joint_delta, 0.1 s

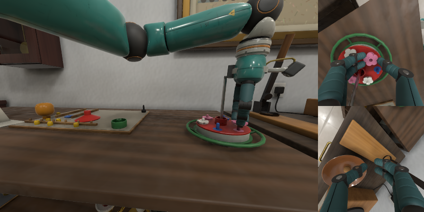R joints 131 66 -100 63 -56 68 134, 694 -243 160, 25 31 -92, 37 85 39, 15, tips 0 -17 145, 12 16 147, -12 16 147. L joints 113 38 -67 91 -90 98 -106, 506 6 67, 0 2 -100, -100 6 1, 26, tips 0 23 145, 12 -20 147, -12 -20 147. Torso joints 366. Base. Head 31 10. Camera 172 48 145, 84 51 -17, 52 -85 0

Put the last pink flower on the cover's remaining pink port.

R500500500500500500500499t500500500i500500500m500500500 L496499497501496496500485t500496499i500502499m500501499 B500500500 E499500
